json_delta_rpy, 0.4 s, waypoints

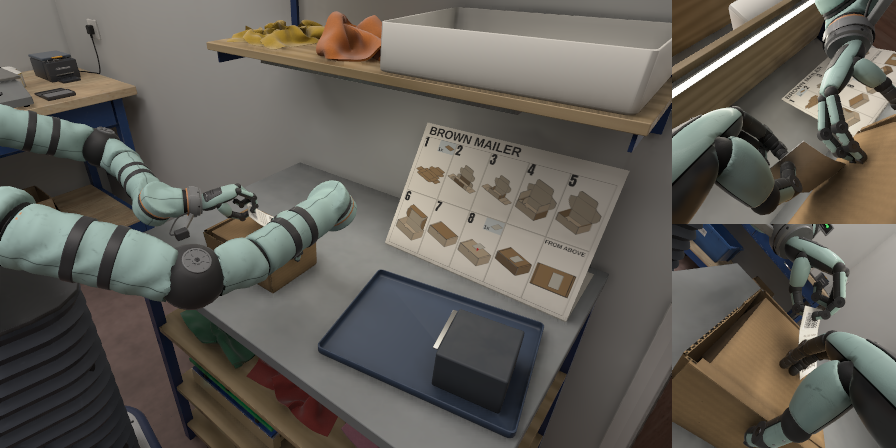R 559 -229 870, -1 24 -97, -7 97 24, 66, tips 12 -1 104, 17 77 105, 3 79 105. L 542 -137 919, 68 -23 -70, -65 24 -72, 0, tips 15 -33 91, 16 -42 92, 5 -37 53. Base. Camera 138 -919 1415, 54 66 -52, 77 -63 -1

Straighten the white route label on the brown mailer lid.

{"right": {"position": {"x": -0.6, "y": -0.6, "z": -4.1}, "rotation": {"roll": -0.6, "pitch": 0.4, "yaw": -0.1}, "grip": 0.78, "thumb": {"thumb_x": 0.5, "thumb_y": 1.2, "thumb_z": 0.2}, "middle": {"middle_x": -0.3, "middle_y": -3.2, "middle_z": 0.6}}, "left": {"position": {"x": -2.4, "y": 5.1, "z": 9.9}, "thumb": {"thumb_x": 3.0, "thumb_y": -15.1, "thumb_z": -10.2}, "index": {"index_x": 2.9, "index_y": 14.7, "index_z": -11.9}, "middle": {"middle_x": 0.0, "middle_y": 0.0, "middle_z": -0.1}}, "base": {"forward": -0.1, "left": 0.8, "turn_left": 0.0}}
